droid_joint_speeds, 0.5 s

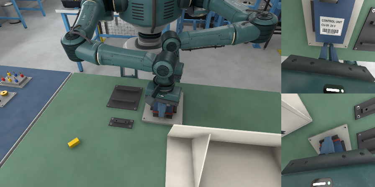R joints 79 13 -87 81 -101 89 92, 482 -6 895, 1 0 -100, -39 -92 0, 0. L joints 84 23 -96 115 -99 85 -110, 344 34 894, -1 0 -100, -39 -92 0, 8. Torso joints 392. Base. Camera 910 -93 1400, -73 2 -68, 6 100 -3

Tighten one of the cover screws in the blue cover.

[-0.02, 0.01, 0.03, 0.03, -0.02, 0.02, 0.51, 0.88, 0.01, 0.02, -0.01, 0.02, 0.00, -0.01, -0.48, 0.79, 0.000, 0.000, 0.000, 0.000]
